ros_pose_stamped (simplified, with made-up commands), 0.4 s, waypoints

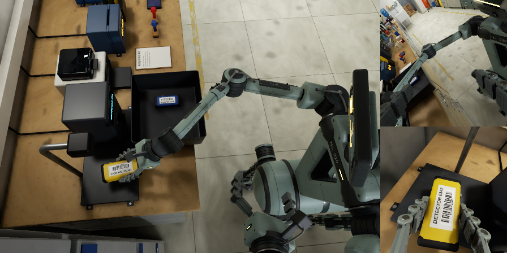R 823 -51 66, 72 10 -69, 15 -99 0, 59. L 436 89 330, -22 -81 -54, -87 41 -27, 116. Camera 621 199 960, -4 -40 -92, -100 9 1
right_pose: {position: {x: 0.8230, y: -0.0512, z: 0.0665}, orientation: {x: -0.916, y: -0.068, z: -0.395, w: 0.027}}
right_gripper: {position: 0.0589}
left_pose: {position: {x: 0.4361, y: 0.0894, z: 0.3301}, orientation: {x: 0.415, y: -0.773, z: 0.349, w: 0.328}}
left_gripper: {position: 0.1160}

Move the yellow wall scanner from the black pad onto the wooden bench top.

right_pose: {position: {x: 0.7182, y: -0.0275, z: 0.0624}, orientation: {x: -0.916, y: -0.069, z: -0.394, w: 0.027}}
right_gripper: {position: 0.0480}
left_pose: {position: {x: 0.4356, y: 0.0892, z: 0.3303}, orientation: {x: 0.415, y: -0.774, z: 0.349, w: 0.328}}
